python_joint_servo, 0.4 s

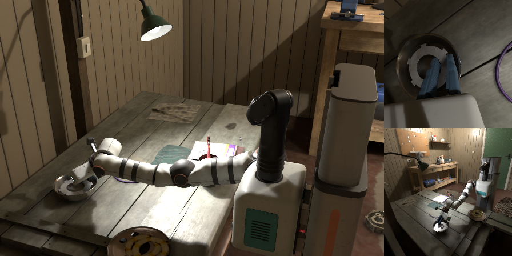R joints 69 -8 27 -22 -59 -151, 721 -187 28, 63 -19 -75, -30 -95 -1, 20. Torso joints 313. Camera -59 866 851, 30 -84 -45, -94 -34 0
arm.servo_j([1.212, -0.146, 0.470, -0.376, -1.035, -2.627])
arm.gripper.move(0.020)
torso.move(0.313)

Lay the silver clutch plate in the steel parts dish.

arm.servo_j([1.200, -0.146, 0.463, -0.379, -1.015, -2.621])
arm.gripper.move(0.000)
